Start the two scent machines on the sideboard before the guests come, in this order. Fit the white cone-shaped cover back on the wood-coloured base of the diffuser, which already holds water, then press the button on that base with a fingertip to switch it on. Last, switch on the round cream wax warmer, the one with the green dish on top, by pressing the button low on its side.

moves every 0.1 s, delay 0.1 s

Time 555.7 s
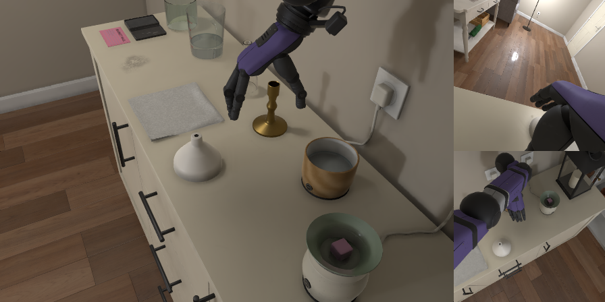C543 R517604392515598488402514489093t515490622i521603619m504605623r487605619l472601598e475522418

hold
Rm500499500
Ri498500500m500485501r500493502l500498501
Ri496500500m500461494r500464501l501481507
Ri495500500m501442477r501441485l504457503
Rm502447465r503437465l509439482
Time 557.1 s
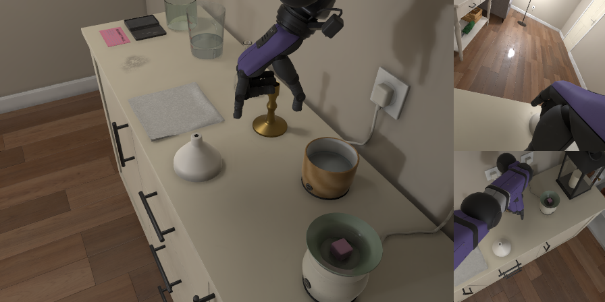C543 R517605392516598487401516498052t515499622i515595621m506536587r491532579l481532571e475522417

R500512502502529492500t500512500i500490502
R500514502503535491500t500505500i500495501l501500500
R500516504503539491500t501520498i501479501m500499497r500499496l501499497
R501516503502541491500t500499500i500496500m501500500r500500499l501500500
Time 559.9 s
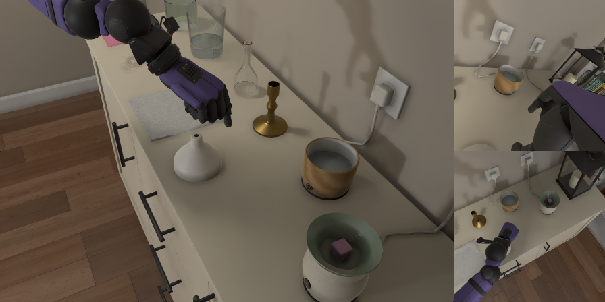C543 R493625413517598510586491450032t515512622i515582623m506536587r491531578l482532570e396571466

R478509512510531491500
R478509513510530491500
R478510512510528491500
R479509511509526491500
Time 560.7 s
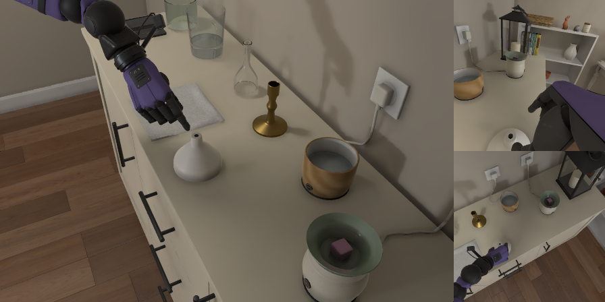C543 R477631421550586510526497403032t515512622i515582623m506536587r491531578l482532570e369564465

R494503503503507497500
R497502501501503499500
hold
hold
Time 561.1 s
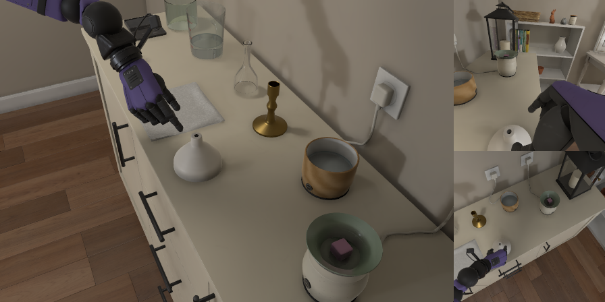C543 R475632422554584509517500401032t515512622i515582623m506536587r491531578l482532570e366564459

R501502500t500501500i500497500
R506511501t500505500i500494500
R512521501
R516528501
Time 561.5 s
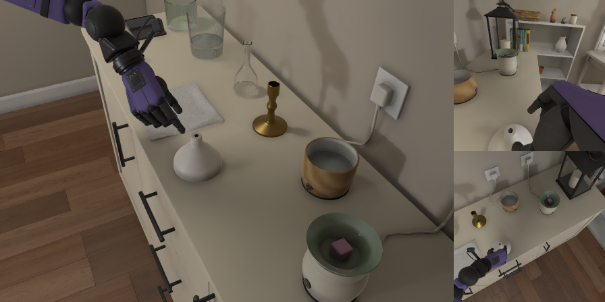C543 R476635422553584509517500401028t515515622i515579623m506536587r491531578l482532570e368564459

R517530500
R515527500
R512520500t500496500
R506511500t501508498i501487499m500499498r500499498l501500499
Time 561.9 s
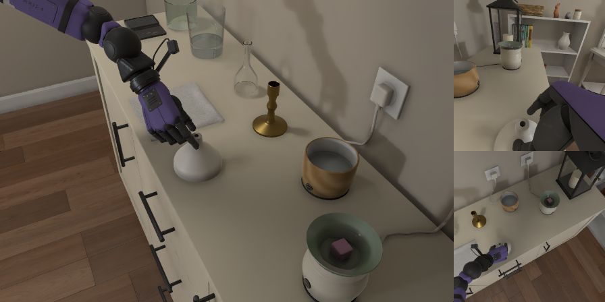C543 R483646422554584509517500401024t515517622i515577623m506536587r491531578l482532570e378568459

Rt500499500i500499500m500500499r500500499l500500501
Rt500502500r499500500
Rt500503500i500498500r500500499l500500501
Rt500503500i499498500m500500501r500500501
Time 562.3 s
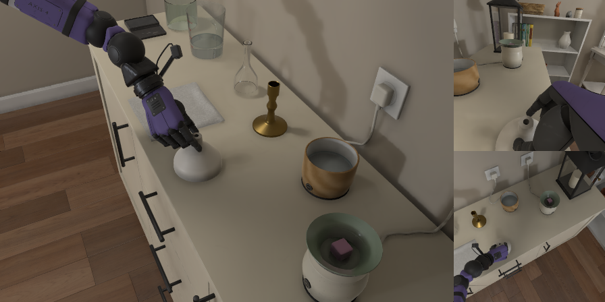C543 R484648422554584509517500401022t515518622i516574623m506536586r491531578l481532570e380569459

Rt499504500r501500500
Rt499504500i499498500
hold
Rt500504500i500497500
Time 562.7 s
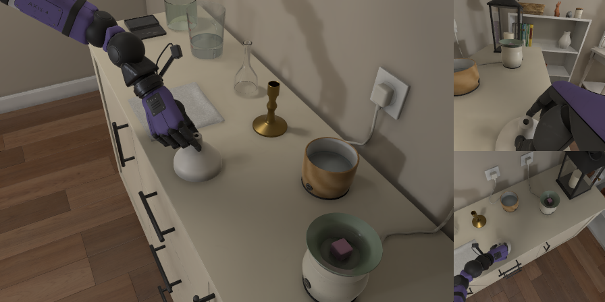C543 R484648422554584509517500401015t515523622i515570623m506536587r492531578l482532570e380569459

Rt500504500i500497500r499500500
Ri500497500
Rt500504501i500496500
Rt500504500i500495499
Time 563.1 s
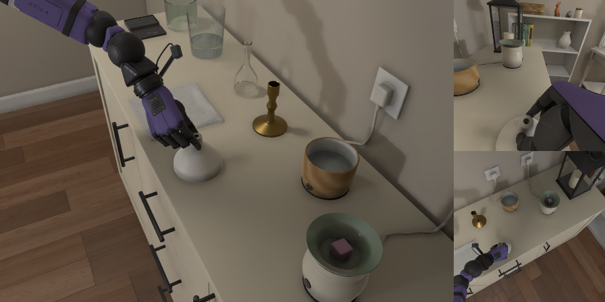C543 R484648422554584509517500401010t515527622i515567623m506536587r491531578l482532570e380569459

Rt500502499i500497499r500500499
Rt501509497i501490498m500499497r500499497l501500498
Rt502517494i503483496m500498496r500499496l502499496
R500498500t502519493i503480495m500498496r500499496
R500490500m500498496r500499496l502500496
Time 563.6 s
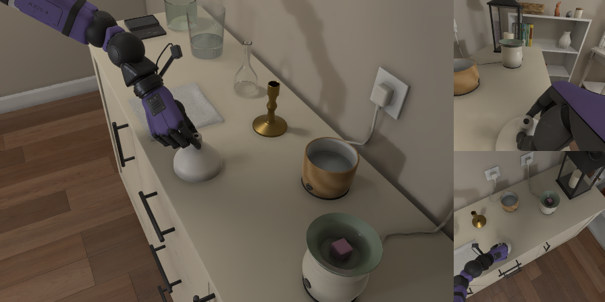C543 R484648422554584509517500401007t515528622i515565622m506535585r491531577l482532569e380569459

R500481500m500498496r500499496l502500496
R501469500501500500500m500498496r500499496
R504461499m501499496r500499496l501499496
R511455498m501499496r500499496l500499496
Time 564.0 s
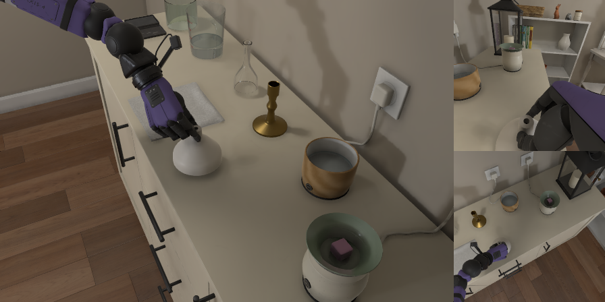C543 R484643422554584509517500401005t515529621i515564622m506533581r491530573l483531564e377568459

R522455496m500499496r500499496
R534462494m500499496r500499496l500500498
R544472492m500499496r500499496l501501498
R550483491
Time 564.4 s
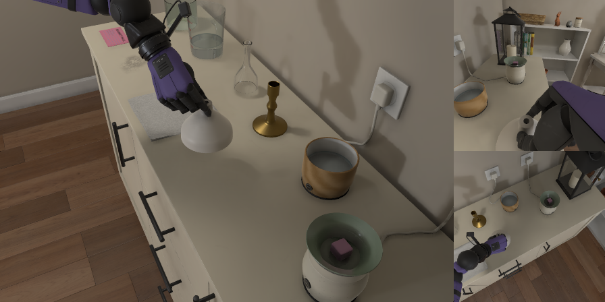C543 R492624421553584510517500401004t515529621i515564622m507532576r492528569l483530559e381569459

R552492490m500500497r500500496l500501498
R553498490
R554499490
R553499490m500501498r500501498
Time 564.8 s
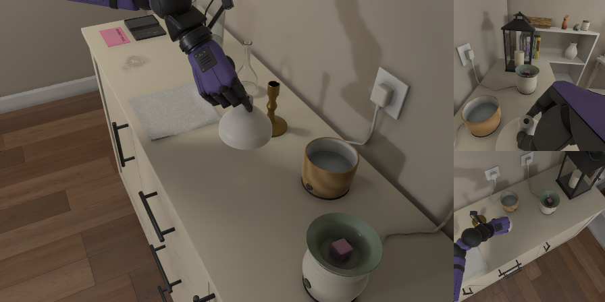C543 R513619417553584510517500401004t515529621i515564622m507531572r492528565l483531556e402572458

R553499490
R553499490
R553499490
R548501491
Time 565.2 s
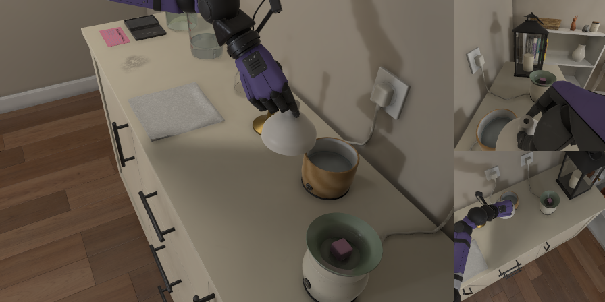C543 R535619412554584509517500401004t515529621i515564622m507532570r492529565l483531556e424569456

R543503491
R531507494
R520510496
R508509499
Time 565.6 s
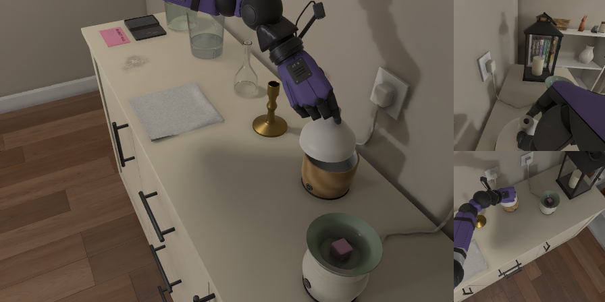C543 R553621409554584510517500401004t515529621i515564622m507532570r492529564l483531556e443563453

hold
hold
hold
R500501499
R500503498
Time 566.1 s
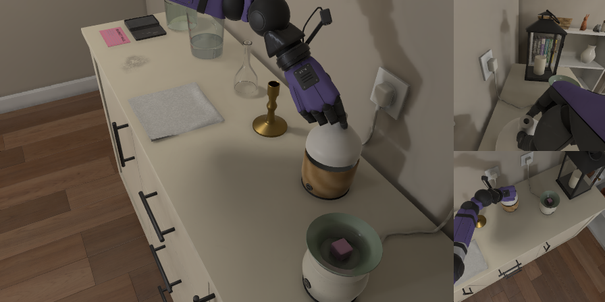C543 R555623409554584510517500401004t515529621i515564622m507532570r492529564l483531556e445561453

R500505498
R500506500
R500506500
R500506500
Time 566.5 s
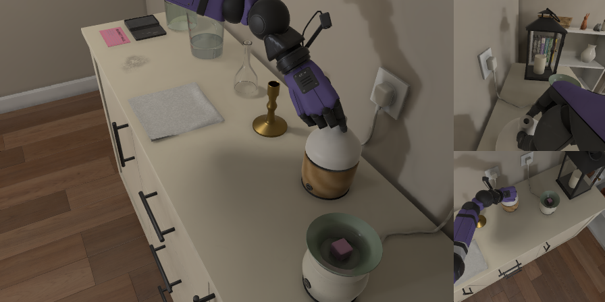C543 R555625408554584510517500401004t515529621i515564622m507532570r492529564l483531556e446561452

R499506500
R500505501
R499506500
R498508500
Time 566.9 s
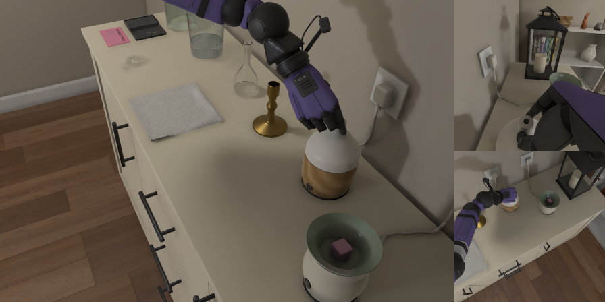C543 R555627408554584509517500401005t515529621i515564622m507532570r492529564l483531556e447561452

hold
hold
R499504500t501514496i502487497
R499502500t500505499i500496499
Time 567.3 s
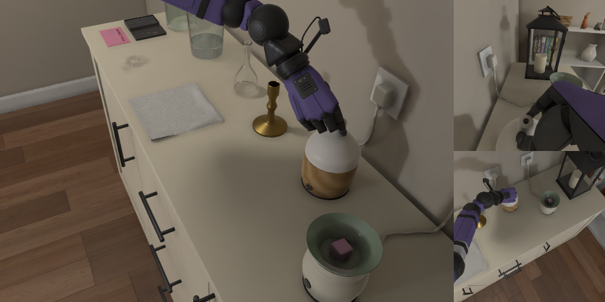C543 R555627408554583509517500401005t516528621i516563622m507532570r492529564l483531556e447561452

R500501500t500499500i500501500r500500501
Rt500498500i500502500r500500501
R500501500t500497500i500503500r500500499
R499499500t500496500i500504500r500500499
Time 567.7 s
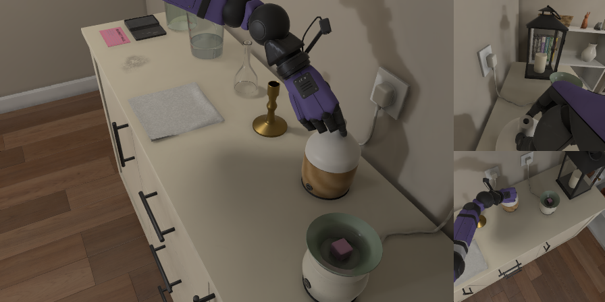C543 R555627408554584510517500401008t516526622i516566622m507532570r492529565l483531556e447561452

R495493499t500489500i500513500m500500506r500500503l500500506
R490488497t500491500m500500508l500499507
R481487490500496499500m499502508r499502509l500500507
R474488482500491498500m499503509l500501508
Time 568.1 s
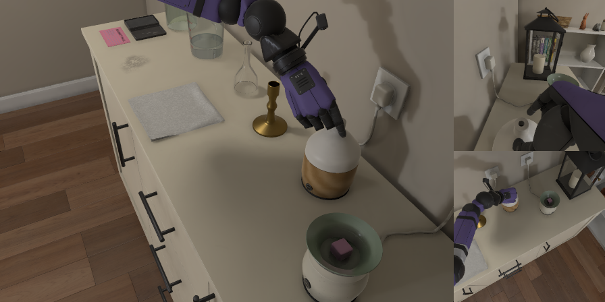C543 R553624408554584510517500402023t516517622i516577623m507532576r492529569l483531561e444562452

R467495474501486498500m499503509r500502506l500501507
R467500472501484497500m500501503r500501503l500501506
R471502474501485496500m500501503r500501503
R476502480501487497500m500501502
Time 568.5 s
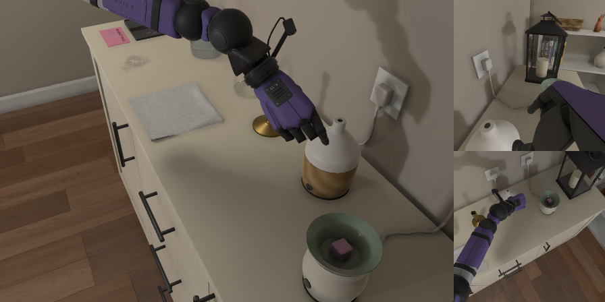C543 R542622399553582519533500406026t516516622i516579622m506535584r492531576l482531568e428568449

R486501488501492498500l500501502
Rm500501502
hold
hold
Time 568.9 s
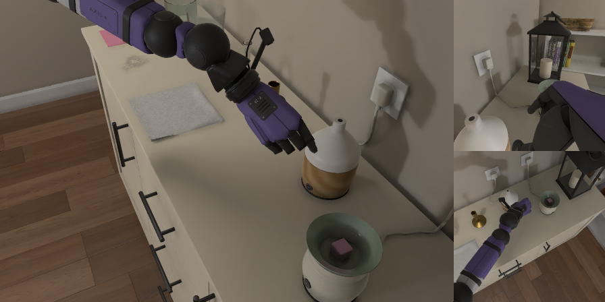C543 R535623394553581527544500410027t516516622i516579622m506536586r491532579l482532570e423569446

Rt500501501
Rt515508501i500507500m500502503r500500501
Rt541528494i502532493m498522527r499507515l499501505
Rt552550479i503548481m496572535r494546539l491519526
Rt538565462i508549474m498599515r492585530l480556530
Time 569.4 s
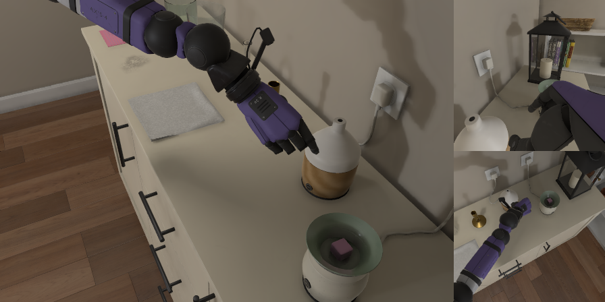C543 R535623394553580527544500410026t531523623i516588622m506540593r491533582l482532571e423569446

Rt503566456i509530479m500591486r492595503l477578510
Rt488544469i508513488r497566483l483566491
Rt484524482i504504495m501511492l493532487
Rt492505498i498493507m500494505r500509492l499509493
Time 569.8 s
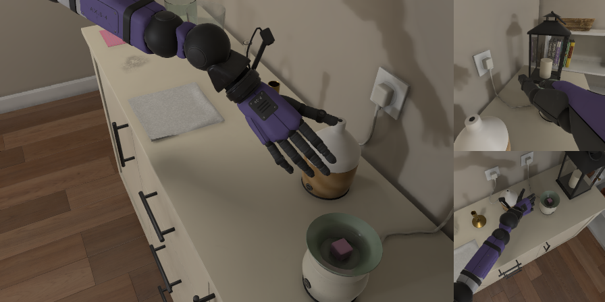C543 R535622394553580527544500410028t565597578i525636597m504643604r482627605l459604595e423569446

Rt496487508i492464523m499461521r501486510l500497502
Rt490471514i492432526m500419510r503440518l506471513
Rt479458509i495425515m502406482r506410498l516435505
Rt471455498i499442501r507416473l520428485
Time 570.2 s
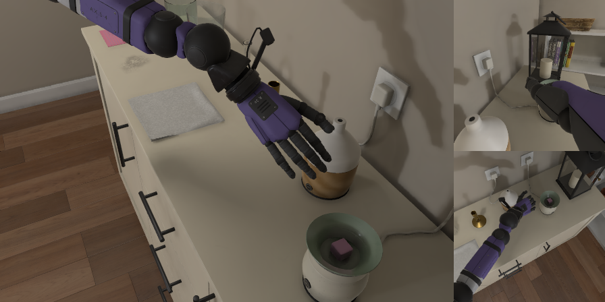C543 R535623394553580527544500410000t553592583i519605618m503608622r483618611l459606593e423569446

Rt476467496i500473496m502468470l513447471
Rr501481475l508478475
Rt492493496m501496492r502494488
Rt497498498i500498499r501497493l502499495
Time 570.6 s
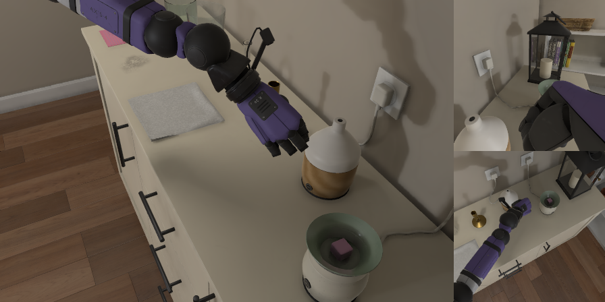C543 R535623394553580527544500410000t525547584i517552620m506538591r490534585l479533576e423569446

R500503500t499499497e500504500
R500510500t499499498e500510500
R500517500i500498500e500517500
R500523500i500497499e501521499
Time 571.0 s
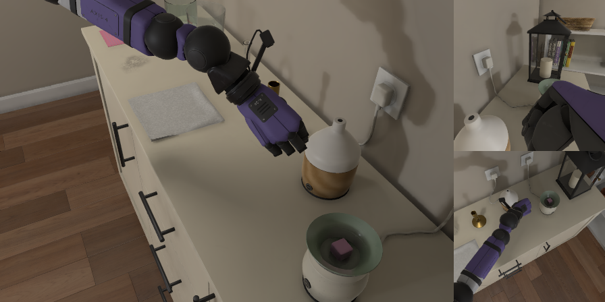C543 R535623394553580527544500410000t522545581i518550619m506537587r491531578l480532571e423570446

R500528500t499500500i500498500e501522499
R500526500i500501500e501522499
R500522500e500522500
R500522500e500522500
